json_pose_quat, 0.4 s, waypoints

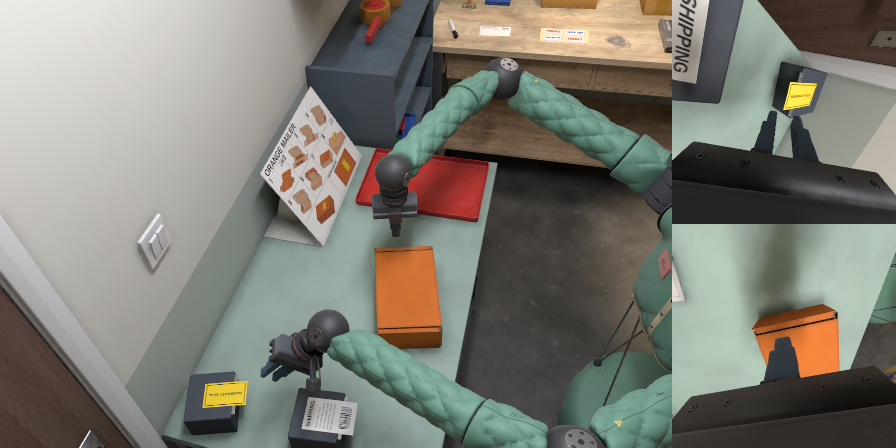R 813 -155 151, 0 0 -100, -100 -2 0, 0. L 1102 253 140, 69 5 -72, 72 5 69, 21. Base. Camera 816 922 1320, 10 -69 -72, -99 -4 -10
{"right": {"position": [0.813, -0.155, 0.151], "rotation": [0.001, 0.714, -0.700, 0.000], "gripper": 0.000}, "left": {"position": [1.102, 0.253, 0.140], "rotation": [0.255, 0.632, 0.679, 0.273], "gripper": 0.021}, "base": [0.000, 0.000, 0.000]}

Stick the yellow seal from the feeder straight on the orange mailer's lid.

{"right": {"rotation": [0.001, 0.714, -0.700, -0.001]}, "left": {"position": [1.134, 0.260, 0.119], "rotation": [0.260, 0.630, 0.676, 0.280]}}
